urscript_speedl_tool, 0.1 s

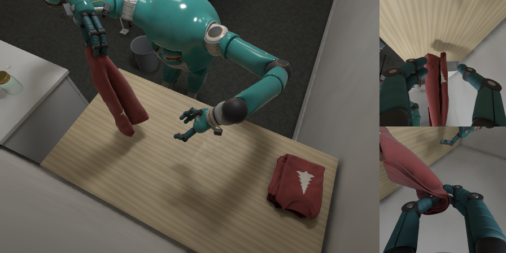R -256 466 468, 33 57 -75, 60 -74 -29, 0, tips 0 -7 143, 12 8 146, -12 8 146. L -22 702 345, -67 73 13, -33 -14 -93, 59, tips 0 39 145, 12 -38 146, -12 -38 146. Base. Camera 950, 1 90 44, 100 -1 0

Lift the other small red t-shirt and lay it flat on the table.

speedl(in_tool([-0.034, 0.114, -0.055, -0.01, -0.27, -0.01]), a=5) # right
rq_move(255) # right
set_thumb([0.000, 0.000, 0.000]) # right
set_index([0.000, 0.000, 0.000]) # right
set_middle([0.000, 0.000, 0.000]) # right
speedl(in_tool([-0.001, -0.011, -0.023, 0.02, -0.10, -0.04]), a=5) # left
rq_move(134) # left
set_thumb([0.000, 0.000, 0.000]) # left
set_index([0.000, 0.000, 0.000]) # left
set_middle([0.000, 0.000, 0.000]) # left
set_base([0.000, 0.000, 0.00])
